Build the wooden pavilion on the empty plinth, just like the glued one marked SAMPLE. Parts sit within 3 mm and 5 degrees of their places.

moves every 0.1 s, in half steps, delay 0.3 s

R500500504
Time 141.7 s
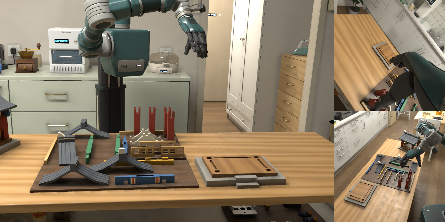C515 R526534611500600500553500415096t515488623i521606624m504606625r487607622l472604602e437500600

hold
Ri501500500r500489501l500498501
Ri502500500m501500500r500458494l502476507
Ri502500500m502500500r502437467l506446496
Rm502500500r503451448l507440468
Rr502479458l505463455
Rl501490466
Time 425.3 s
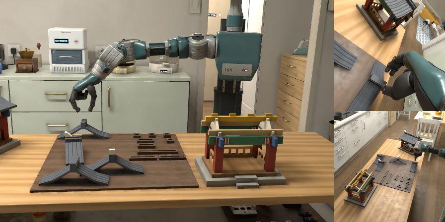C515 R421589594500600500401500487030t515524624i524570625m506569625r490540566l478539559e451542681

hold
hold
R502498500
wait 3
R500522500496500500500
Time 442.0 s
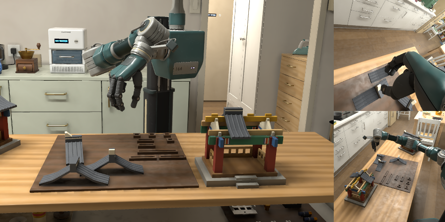C515 R471562503500600500425500434030t515524625i524569625m507569625r490540566l478539559e439541581

R431538486500538500500
R435544486498540500500
R439550488498538502500
R449556491500534502500
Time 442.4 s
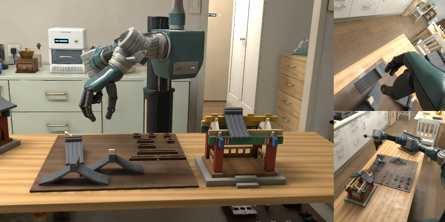C515 R453569499500600500410500457030t515524625i524569625m507569625r490540566l478539559e438542582

R459560493500530502500
R474558498498520500500
R486550501498510500500
R494528504
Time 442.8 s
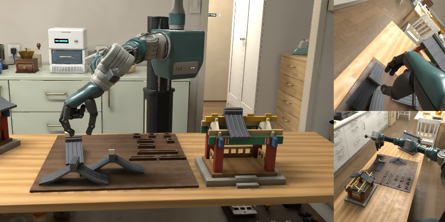C515 R440580495500600501401500483030t515524625i524569625m507569625r490540566l478539559e443544580

hold
hold
hold
hold
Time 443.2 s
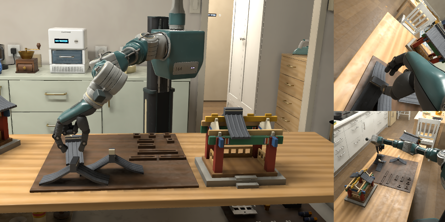C515 R436591494500600500400500493030t515524625i524569625m507569625r490540566l478539559e446548579

R500498504500502500500
R502510504498500500500e502498500
R504532506496498498500
R502546506494498496500
R502544506
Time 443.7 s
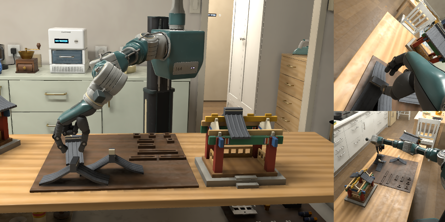C515 R436591494500600500400500494030t515524625i524569625m507569625r490540566l478539559e446548579

R502530504
hold
hold
hold
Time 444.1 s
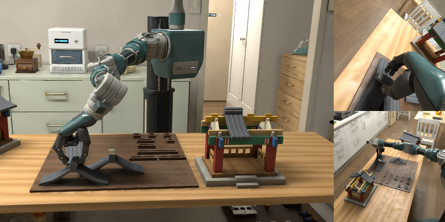C515 R437600494502600497400502493030t515524625i524569625m507569625r490540566l478539559e444550581

hold
hold
hold
R500498506
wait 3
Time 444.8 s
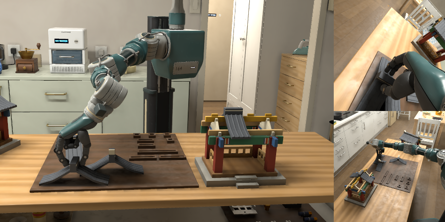C515 R437601494502600497400502493030t515524625i524569625m507569625r490540566l478539559e444551581

Rt500506500i500495500m500495500
hold
Rt500506500i500495500m500495500
Rt500505500i500495500m500495500
Rt500505500i500495500m500495500
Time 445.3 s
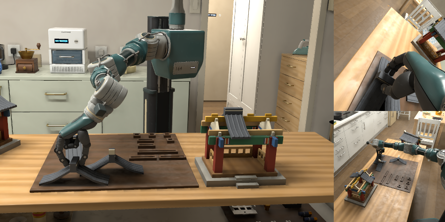C515 R437601495502600497400502493024t515527625i524567625m507567626r490540566l478539559e444551581

Rt500503500i500495500m500494500
Rt500504499i499499500m500498499
Rt501511497i499497499m499497498r500500498l501500499
Rt501516495i499495498m499495497r500500497l501500497
